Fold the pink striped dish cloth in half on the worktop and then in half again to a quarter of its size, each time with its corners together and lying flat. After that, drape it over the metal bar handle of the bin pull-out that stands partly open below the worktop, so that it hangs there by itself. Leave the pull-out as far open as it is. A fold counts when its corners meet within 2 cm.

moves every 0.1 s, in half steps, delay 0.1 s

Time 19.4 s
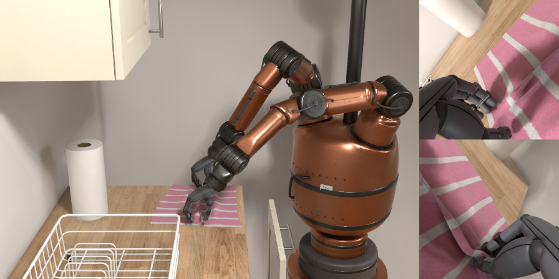C519 R486688679499600500400499499000t512530605i516541605m503540605r489538602e555579682 L486688621500600500600500504030t512482604i518439605m503439606r489439602e571610655

L496502502500498498500
L498504500
L498506500
L498508498
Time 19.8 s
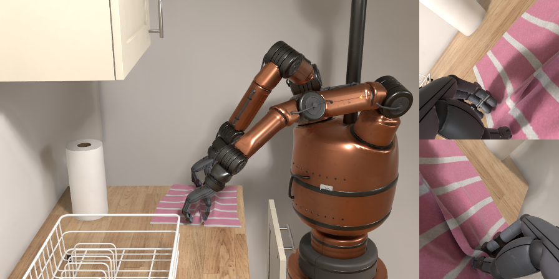C519 R486688679499600500400499499000t512530605i516541605m503540605r489538602e555579682 L486688621502600500600498506031t512483604i518439605m504439606r489439602e570612656

L500508500
hold
hold
Lt500495500i500504500m500505500r500504500
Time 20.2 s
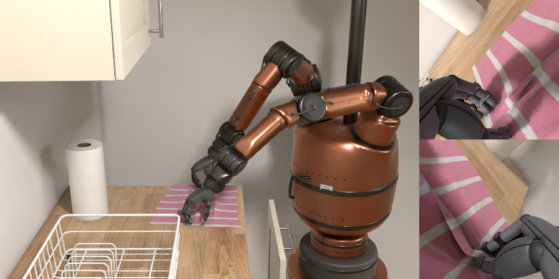C519 R486688679499600500400499499000t512530605i516541605m503540605r489538602e555579682 L485689621501600500600499506030t512483604i518439605m504439605r489439602e571613656

hold
Li500504500m500505500r500504500
Lt500496500i500504500m500505500r500504500
Li500504500m500505500r500504500
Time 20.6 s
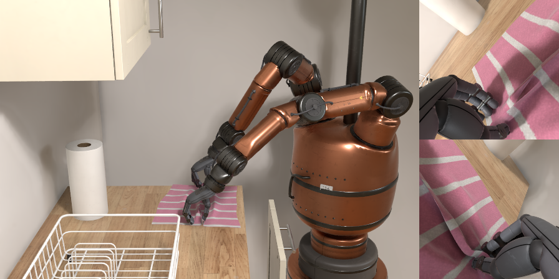C519 R486688679499600500400499499000t512530605i516541605m503540605r489538602e555579682 L485689621501600500600499506021t513478604i518443605m504445605r489443602e571613656

Lt500497500i500504500m500505500r500504500
Lt500497500i500504500m500505500r500504500
Lt500496500i500504500m500505500r500504500
Lt500496500i500504500m500505500r500504500
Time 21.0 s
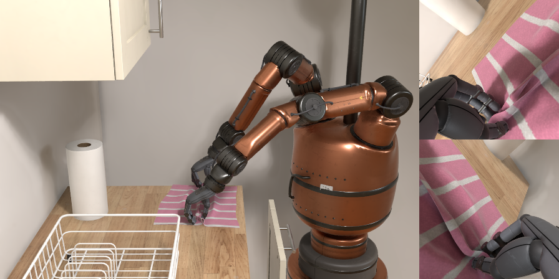C519 R486688679499600500400499499000t512530605i516541605m503540605r489538602e555579682 L485689621501600500600499506012t513475604i518449605m504451605r489448602e571613656

Lt500496500i500504500m500505500r500504500
Lt500496500i500504500m500505500r500504500
Lt500496500i500504500m500505500r500504500
Lt500496500i500504500m500505500r500504500
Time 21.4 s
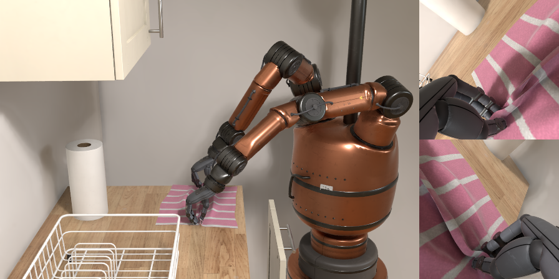C519 R486688679499600500400499499000t512530605i516541605m503540605r489538602e555579682 L485689621501600500600499506002t513470604i518454605m504457605r489453602e571613656

Lt500495500i500504500m500505500r500504500
Lt500494500i500505500r500505500
Lt500497499i500506498m500501499r500505500
Lt500494499i500504499m500502499r500505500
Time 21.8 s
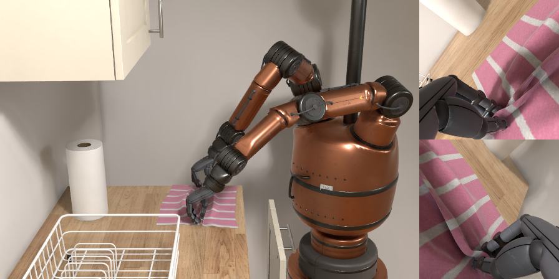C519 R486688679499600500400499499000t512530605i516541605m503540605r489538602e555579682 L485689621501600500600499506000t513471606i518456606m503460606r489457602e571613656

Lt501485496i499506498m500505498
Lt502477492i499509496m501508497
Lt503473489i498513494m501509495
Lm501509495
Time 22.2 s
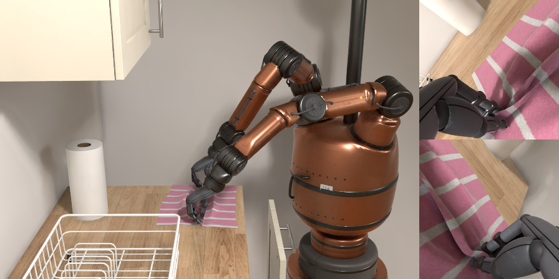C519 R486688679498600500400498499000t512530605i516541605m503540605r489538602e555579682 L485689621501600500600499506000t513470606i519457606m504459607r489462602e571613656

L500506500
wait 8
R502502502500500500500 L500502500
R500486502500500504500 L498484500500502504500
R498464500500500508500 L498462500500502510500
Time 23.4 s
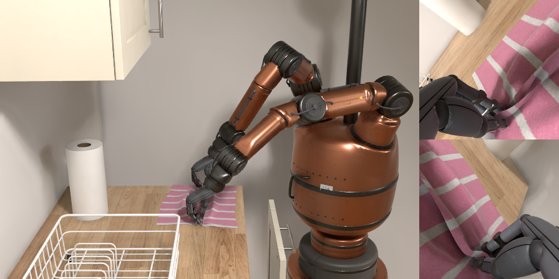C519 R486688679498600500400498499000t512530605i516541605m503540605r489538602e556579682 L485689621501600500600499506000t513470606i521458606m505459607r489462602e571613656

R496440498500500514500 L496434500500504518500e512426482
R492426498500500518500 L494420500499506522500
R486424498501500520500 L486418496499506522500
R476428497499500522500 L476424495501504524500
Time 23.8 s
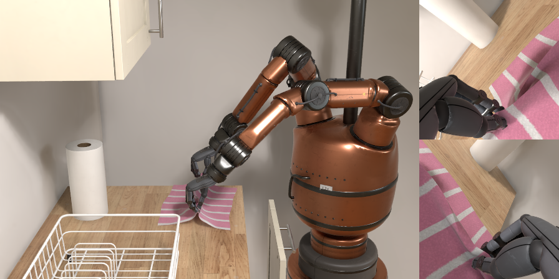C519 R485676678489599500401489499000t512530605i516541605m503540605r489538602e564574681 L484677621490599500599510503000t513470606i521458605m505459607r489462602e573599653

R462434495499500524500 L466430493501502526500
R456440493501500526500 L460436493499500526500
R462452493501502522500 L462450493499500522500
R472466495498502516500 L470466495500500516500
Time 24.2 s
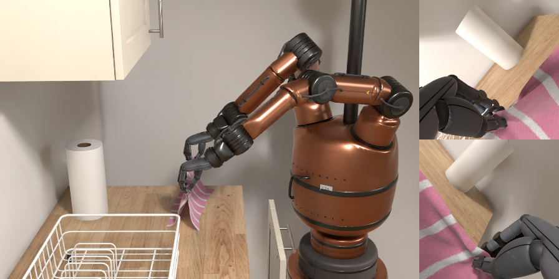C519 R477661677472596500404472499000t512530605i516541605m503540605r489538602e571573680 L476662620471596500596529501000t513469606i521458605m505459607r489462602e576594649

R484482498500500510500 L484482498500500508500
R494494500
L500498500500500502500
hold
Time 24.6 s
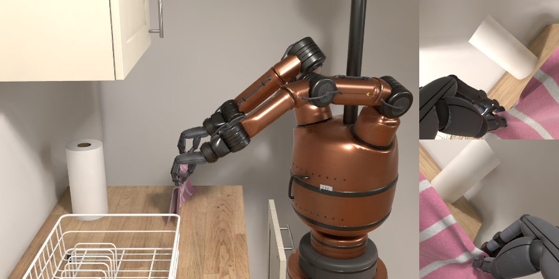C519 R473657677464593500407464499000t512530605i516541605m503540605r489538602e573576678 L472657619465594500594535501000t513469606i521458606m505459607r489462602e576596649

hold
hold
hold
hold
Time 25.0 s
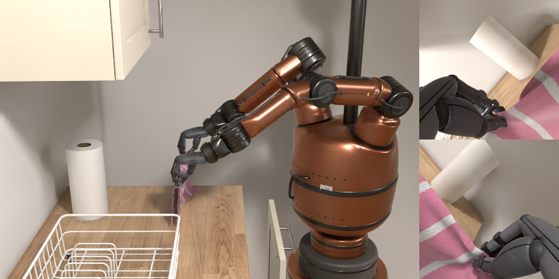C519 R473657677464593500407464499000t512530605i516541605m503540605r489538602e573576678 L472657619464593500593536501000t513469606i521458606m505459607r489462602e576596648

hold
hold
hold
hold
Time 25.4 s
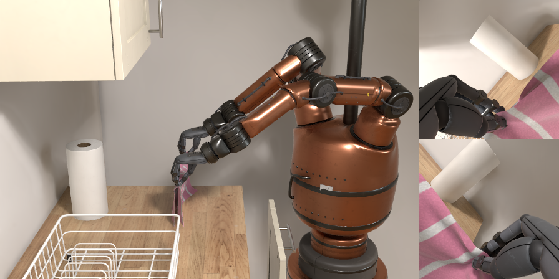C519 R473657677464593500407464499000t512530605i516541605m503540605r489538602e573576678 L472657619464593500593536501000t513469606i521458606m505459607r489462602e576596648

hold
hold
hold
hold
